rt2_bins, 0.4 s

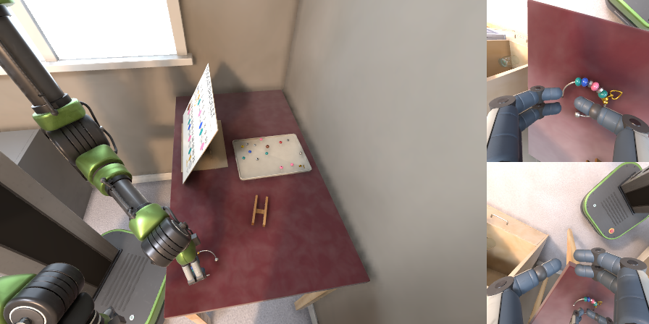R 393 -181 90, 0 0 -100, -82 57 0, 16, tips 0 -17 130, 12 16 130, -12 16 130. L 495 8 32, 30 -20 -93, -49 81 -33, 16, tips 0 17 130, 12 -16 130, -12 -15 130. Base. Camera 641 -142 732, -12 63 -77, 98 21 2

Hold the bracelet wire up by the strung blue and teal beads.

0 128 128 128 128 128 128 223 128 128 128 128 128 128 128 128 128 128 122 126 158 158 54 222 128 128 128 128 128 128 128 128 128 128 128 128
